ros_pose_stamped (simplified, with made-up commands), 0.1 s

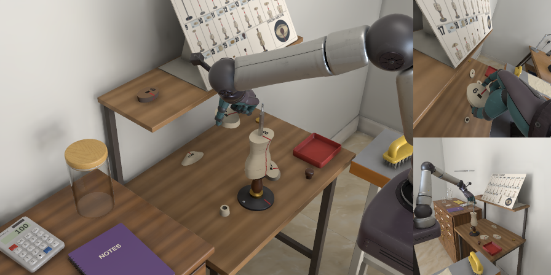R 551 125 321, 31 1 -95, 4 -100 0, 37, tips 15 11 124, 15 80 125, 6 45 63, -10 42 56, -22 42 51. Base. Camera -146 976 1070, 54 -59 -60, -74 -67 0
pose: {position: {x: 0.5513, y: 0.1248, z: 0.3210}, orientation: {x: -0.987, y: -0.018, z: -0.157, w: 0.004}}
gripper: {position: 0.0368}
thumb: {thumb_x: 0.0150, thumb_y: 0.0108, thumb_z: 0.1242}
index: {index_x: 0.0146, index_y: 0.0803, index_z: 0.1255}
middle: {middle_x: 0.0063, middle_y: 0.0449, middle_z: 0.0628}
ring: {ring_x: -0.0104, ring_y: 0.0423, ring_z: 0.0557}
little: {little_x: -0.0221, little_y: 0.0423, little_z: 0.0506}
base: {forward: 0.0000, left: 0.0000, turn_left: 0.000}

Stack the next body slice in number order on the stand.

pose: {position: {x: 0.5448, y: 0.1117, z: 0.3453}, orientation: {x: -0.984, y: 0.081, z: -0.156, w: -0.013}}
gripper: {position: 0.0214}
thumb: {thumb_x: 0.0152, thumb_y: 0.0233, thumb_z: 0.1233}
index: {index_x: 0.0157, index_y: 0.0677, index_z: 0.1243}
middle: {middle_x: 0.0063, middle_y: 0.0449, middle_z: 0.0627}
ring: {ring_x: -0.0106, ring_y: 0.0425, ring_z: 0.0556}
little: {little_x: -0.0217, little_y: 0.0422, little_z: 0.0504}
base: {forward: -0.0001, left: 0.0001, turn_left: 0.000}
